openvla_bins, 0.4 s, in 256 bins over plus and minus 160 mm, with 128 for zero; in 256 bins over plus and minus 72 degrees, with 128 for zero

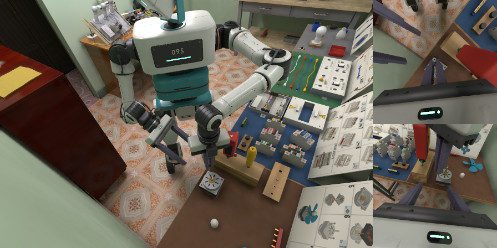R 7 115 755, 76 63 18, -45 70 -55, 82. L 86 151 722, 9 66 75, 97 -23 8, 8. Base. Camera 759, -10 -65 -75

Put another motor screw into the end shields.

128 128 128 128 128 128 163 127 139 140 128 129 127 0 128 128 128
